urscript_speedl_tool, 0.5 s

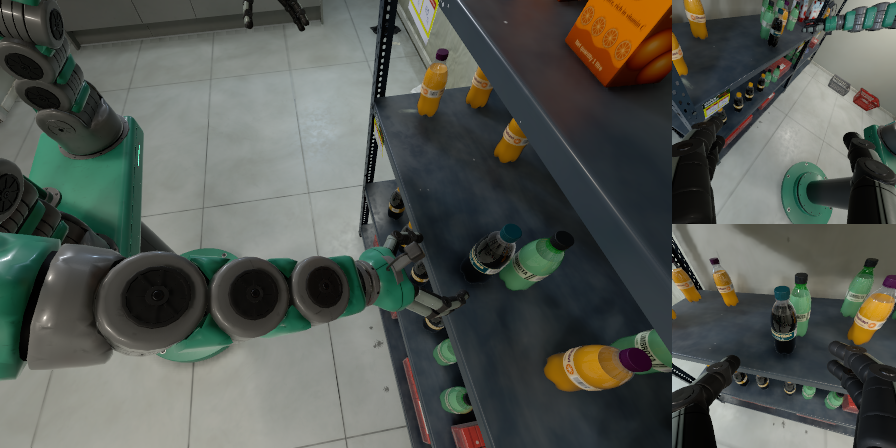R 149 468 197, 79 50 35, 40 0 -92, 96, tips 0 -57 146, 12 56 146, -12 56 147. L -149 398 804, 33 58 -75, -76 -30 -57, 126, tips 0 75 145, 12 -74 147, -12 -74 147. Camera 1486, -1 86 51, 100 2 0

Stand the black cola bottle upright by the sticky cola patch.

halt
